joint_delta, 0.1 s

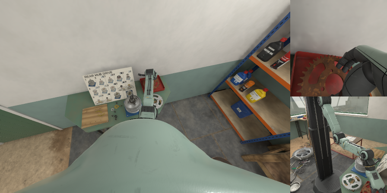R joints 7 32 63 -11 -61 19, 786 -105 84, -2 0 -100, 91 -41 -2, 74, tips 19 10 149, 30 103 150, 8 103 150, -14 52 68. Torso joints 728. Base. Head -3 58. Camera 100 -4 894, 53 -3 -85, -5 -100 0

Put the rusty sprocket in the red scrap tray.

R501515446492547517485t503533495i499485499m500484498r500500500 B500500500
